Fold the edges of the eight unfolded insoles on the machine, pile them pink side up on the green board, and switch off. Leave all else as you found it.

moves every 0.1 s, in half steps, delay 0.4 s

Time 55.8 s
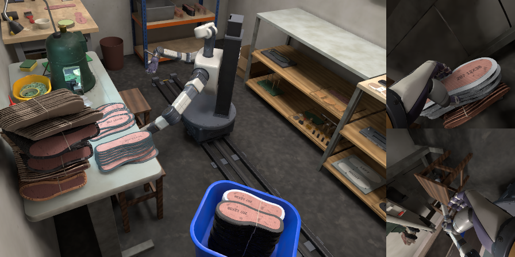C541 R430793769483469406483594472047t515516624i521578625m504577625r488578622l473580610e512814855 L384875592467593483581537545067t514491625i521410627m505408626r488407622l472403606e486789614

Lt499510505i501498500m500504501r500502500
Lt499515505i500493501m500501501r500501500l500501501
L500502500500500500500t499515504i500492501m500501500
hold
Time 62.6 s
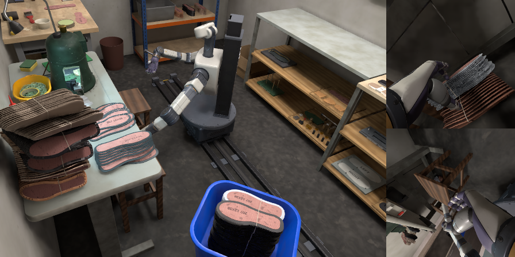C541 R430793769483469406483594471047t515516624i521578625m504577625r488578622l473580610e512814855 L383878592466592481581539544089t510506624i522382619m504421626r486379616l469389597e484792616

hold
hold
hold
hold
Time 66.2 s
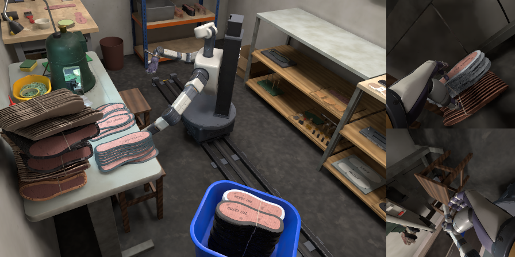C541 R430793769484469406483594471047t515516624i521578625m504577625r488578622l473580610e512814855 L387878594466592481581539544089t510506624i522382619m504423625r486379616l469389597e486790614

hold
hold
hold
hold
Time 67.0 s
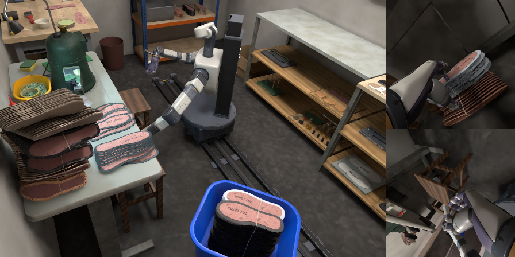C541 R430793769484469406483594471047t515516624i521578625m504577625r488578622l473580610e512814855 L387878594466592481581539544089t510506624i522382619m504423625r486379616l469389597e486790614

hold
hold
hold
hold
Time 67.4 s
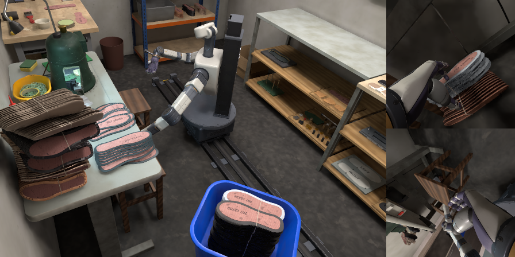C541 R430793769484469406483594471047t515516624i521578625m504577625r488578622l473580610e512814855 L387878594466592481581539544089t510506624i522382619m504423625r486379616l469389597e486790614

hold
hold
hold
hold
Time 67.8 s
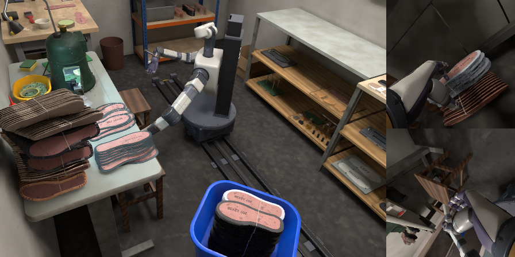C541 R430793769484469406483594471047t515516624i521578625m504577625r488578622l473580610e512814855 L387878594466592481581539544089t510506624i522382619m504423625r486379616l469389597e486790614

hold
hold
hold
hold
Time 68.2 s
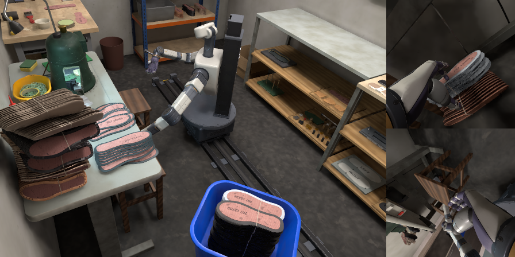C541 R430793769484469406483594471047t515516624i521578625m504577625r488578622l473580610e512814855 L387878594466592481581539544089t510506624i522382619m504423625r486379616l469389597e486790614

hold
hold
hold
hold
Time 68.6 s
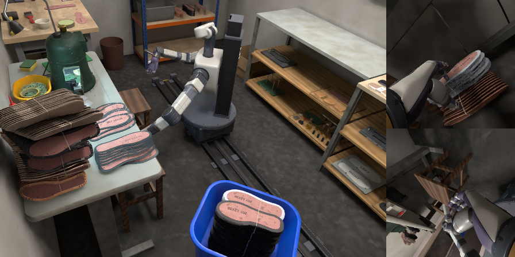C541 R430793769484469406483594471047t515516624i521578625m504577625r488578622l473580610e512814855 L387878594466592481581539544089t510506624i522382619m504423625r486379616l469389597e486790614

hold
hold
hold
hold
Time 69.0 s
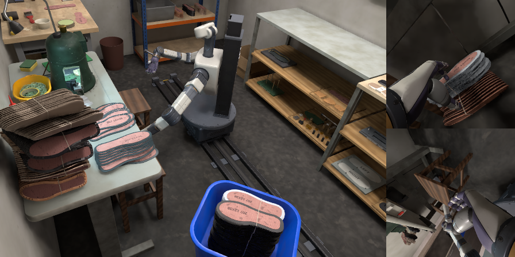C541 R430793769484469406483594471047t515516624i521578625m504577625r488578622l473580610e512814855 L387878594466592481581539544089t510506624i522382619m504423625r486379616l469389597e486790614

hold
hold
hold
L501504503505500493500
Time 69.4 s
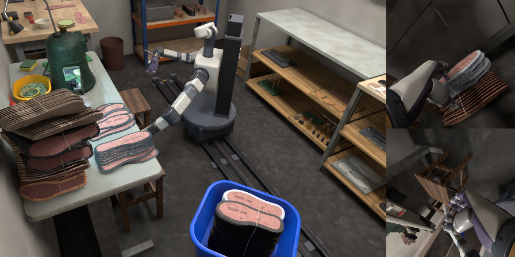C541 R430793769484469406483594471047t515516624i521578625m504577625r488578622l473580610e512814855 L387878594466592481581539544089t510506624i522382619m504423625r486379616l469389597e486790614

L501502503508500488500
L499500502509500486500
L499502502507500486500
L499502502507500486500
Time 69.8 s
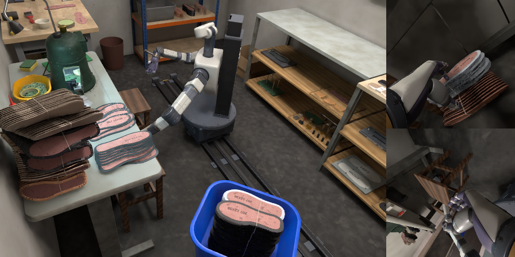C541 R430793769484469406483594471047t515516624i521578625m504577625r488578622l473580610e512814855 L387878594466592481581539544089t510506624i522382619m504423625r486379616l469389597e486790614

L499502502509502486500
L499502502509502486500
L499502502509500486500m500503500
L499502502509500486500
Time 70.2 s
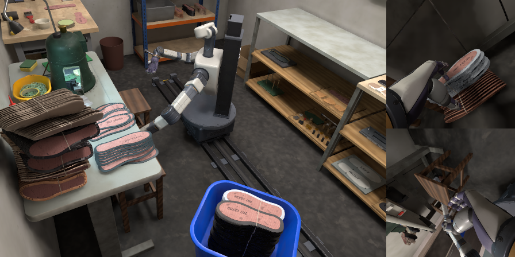C541 R430793769483469406483594471047t515516624i521578625m504577625r488578622l473580610e512814855 L387877594474595485583530546088t510506624i522382619m504424625r486379616l469389597e484787614

L499502502509500486500
L499502502507500486500
L499502502506500487500
L501502503505500491500
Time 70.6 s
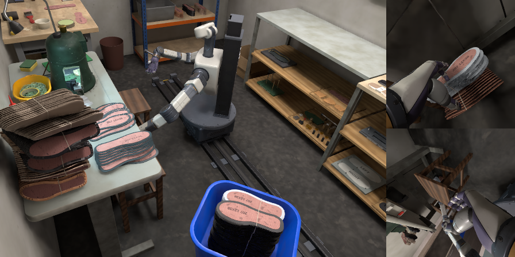C541 R430793769484469406483594471047t515516624i521578625m504577625r488578622l473580610e512814855 L387877594481598489586522547087t510506624i522382619m504425625r486379616l469389597e483785614

hold
hold
hold
hold
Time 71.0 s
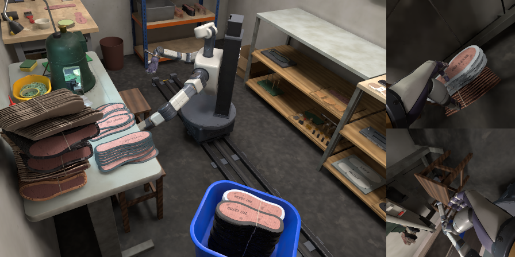C541 R430793769483469406483594471047t515516624i521578625m504577625r488578622l473580610e512814855 L387876594490599494587512548086t510506624i522382619m504427624r486379616l469389597e479783616

Li502495497m500506502r498488493l497497497
hold
Li501495497m500505501r498490493l498497497
Li500495497l499496497
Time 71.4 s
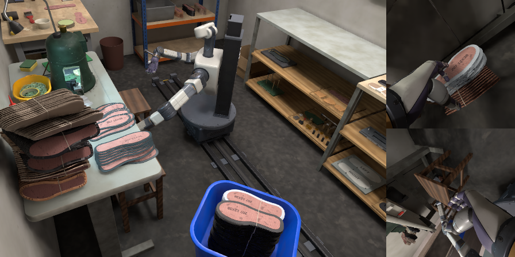C541 R430793769484469406483594471047t515516624i521578625m504577625r488578622l473580610e512814855 L387876594491599495587511548086t510505624i522382619m504428624r486379616l469389597e479782616

Li500495497
Li500495496
Li501495496l499497497
Li501495496l499497497
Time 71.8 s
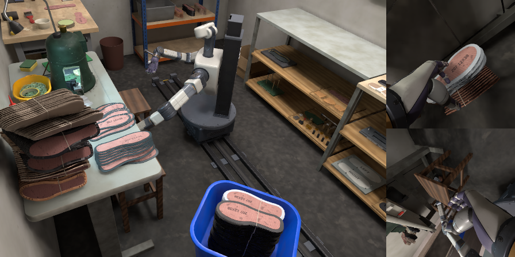C541 R430793769483469406483594471047t515516624i521578625m504577625r488578622l473580610e512814855 L387876595491599495587510548084t510505624i524377616m504435625r484367609l467388597e479782616

Ll499497497
Li500495496l499497497
Li500495496l499497497
Li500495496
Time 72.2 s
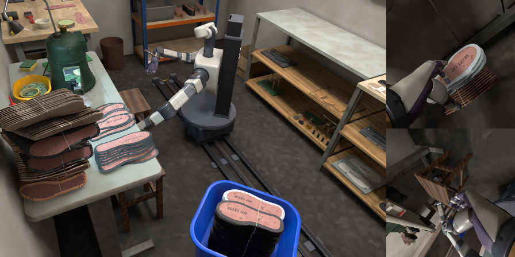C541 R430793769483469406483594471047t515516624i521578625m504577625r488578622l473580610e512814855 L387876595491599495587510548086t510506624i524374614m504435625r484366608l466385594e479782616

Li501495496l499498498
Li501496496
hold
hold
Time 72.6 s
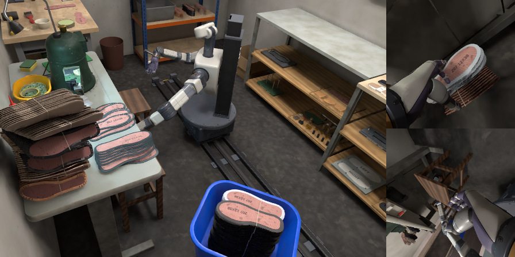C541 R430793769484469406483594471047t515516624i521578625m504577625r488578622l473580610e512814855 L387876595491599495587510548088t510506624i524371612m504435625r484366608l466383592e479782616

Li500497497
Ll500501500
hold
Ll500500499
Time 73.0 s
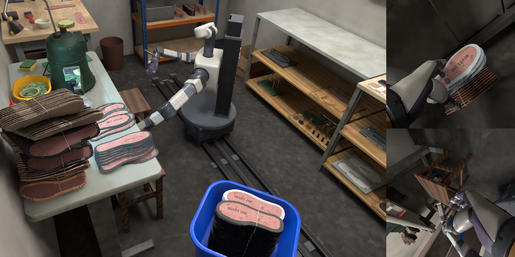C541 R430793769484469406483594471047t515516624i521578625m504577625r488578622l473580610e512814855 L387876595491599495587510548089t510506624i525368609m504435625r484366608l465381591e479782616

Ll499497497
hold
hold
Ll500500499
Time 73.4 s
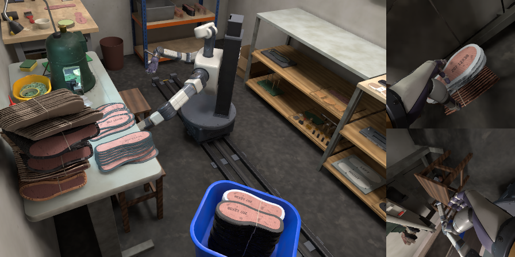C541 R430793769483469406483594471047t515516624i521578625m504577625r488578622l473580610e512814855 L387876595491599495587510548089t510506624i525369610m504435625r484366608l466383593e479782616

Ll500501501
Ll499500500
Ll499498498
Ll500499499
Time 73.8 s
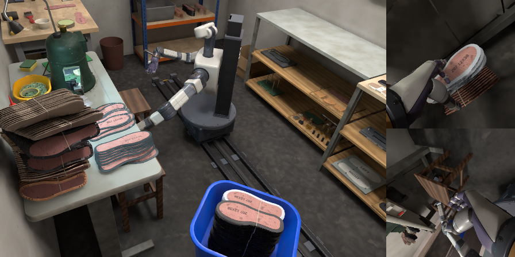C541 R430793769484469406483594471047t515516624i521578625m504577625r488578622l473580610e512814855 L387876595491599495587510548088t510505624i525369610m504435625r484366608l465381590e479782616

hold
hold
hold
hold
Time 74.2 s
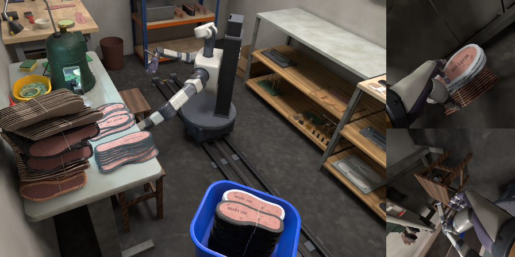C541 R430793769484469406483594471047t515516624i521578625m504577625r488578622l473580610e512814855 L387876595491599495587510548089t510506624i525369610m504435625r484366608l464381591e479782616

hold
Li500496497
hold
Li500498498
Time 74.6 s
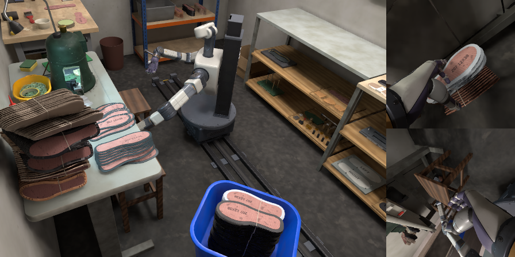C541 R430793769483469406483594471047t515516624i521578625m504577625r488578622l473580610e512814855 L387876595491599495587510548089t510506624i525369610m504435625r484366608l465381591e479782616

Li500501501
L501504503501496498500
L499506502501490498500
L499506502503486499500
